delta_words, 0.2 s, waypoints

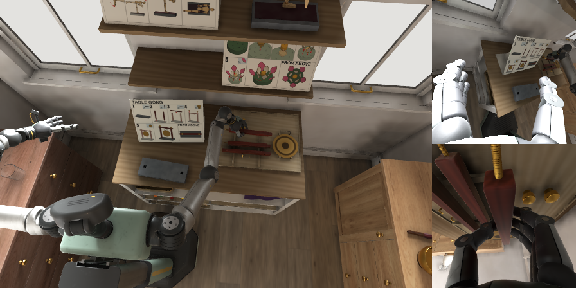R 160 1389 680, 50 87 -3, 9 -1 100, 18, tips 0 -18 144, 23 17 146, 0 18 146, -23 17 146. L -738 1092 575, 57 58 59, 82 -42 -39, 126, tips 0 76 145, 23 -74 147, 0 -74 147, -23 -74 147. Base. Camera 1479, 0 92 39, 100 0 0

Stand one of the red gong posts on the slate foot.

R right 1 up 33 tipaway 0 close 15t500528485i500485495m500485495r500485495 L right 0i500500500m500500500r500500500 B500500500
